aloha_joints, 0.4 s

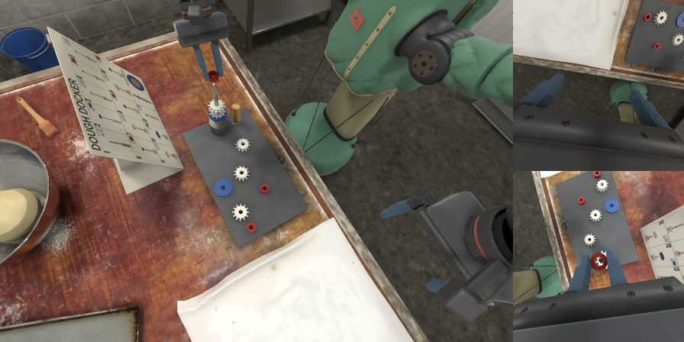R joints 118 30 -105 102 -54 58 -25, 737 72 277, 1 50 -87, 100 -3 0, 26. L joints -2 116 17 102 119 -97 18, 604 605 380, 0 0 -100, 0 -100 0, 110. Torso joints 514. Camera 858 502 737, -22 -29 -93, -90 43 8
[-0.041, 2.026, 0.301, 1.774, 2.069, -1.700, 0.317, 1.00, 2.063, 0.528, -1.825, 1.775, -0.946, 1.008, -0.438, 0.24, 0.514]

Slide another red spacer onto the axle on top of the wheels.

[-0.042, 2.027, 0.302, 1.774, 2.069, -1.700, 0.317, 1.00, 2.049, 0.529, -1.833, 1.785, -0.963, 0.990, -0.434, 0.17, 0.514]
